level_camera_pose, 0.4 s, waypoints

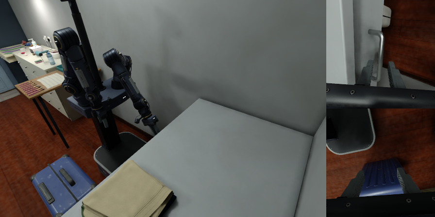R -447 719 886, 1 100 -1, 69 -2 -72, 66. L -102 795 845, 40 85 -34, -65 53 55, 29. Base. Camera 1600, -4 58 81, 100 8 0
R388680471501600499569498428066 L474699461540585466435553555029 B500500500

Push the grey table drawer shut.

R388680471501600499569499428066 L467684470533590471431544558069
